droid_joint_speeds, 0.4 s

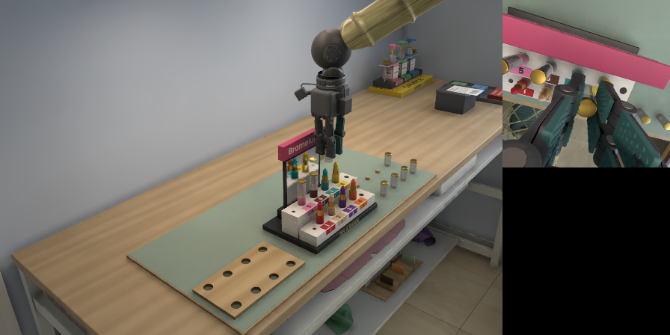R joints 151 25 26 109 -39 -59 37, 685 -192 1047, 0 0 -100, 0 -100 0, 15. Torso joints 555. Base. Camera 82 685 1519, 63 -64 -44, -73 -68 -5

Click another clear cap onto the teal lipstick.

[-0.03, -0.05, 0.02, 0.01, 0.01, 0.04, 0.04, 1.00, 0.000, 0.000, 0.000, 0.000]
